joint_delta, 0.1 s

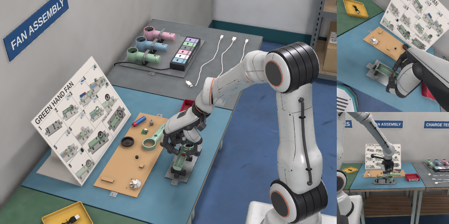R joints 47 11 127 35 35 -86, 436 -271 844, -15 7 -99, 98 -8 -15, 12, tips 25 43 155, 25 88 156, 9 64 89, -15 60 80, -31 60 72. Torso joints 467. Base. Camera 152 858 2018, 22 -73 -64, -96 -26 -2

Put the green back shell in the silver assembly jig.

R496502501494493516488t501508497i501494497m500500500r500500500l501500500 B500500500
